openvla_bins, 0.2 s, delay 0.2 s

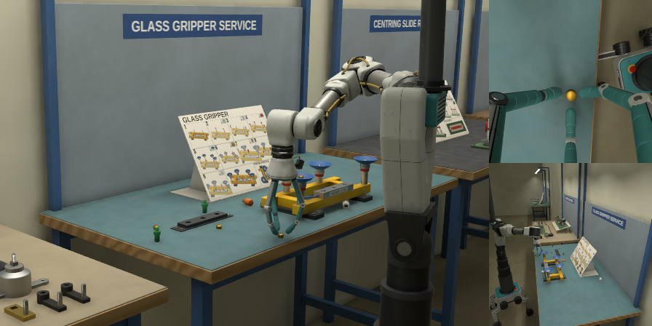R 99 181 1984, -1 98 21, 34 21 -92, 27, tips 0 -20 200, 17 10 199, -17 10 200. Base. Camera 618, 2 -98 -21

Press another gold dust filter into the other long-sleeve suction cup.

128 128 128 128 128 128 39 128 128 128 128 128 128 128 128 128 128 128 128
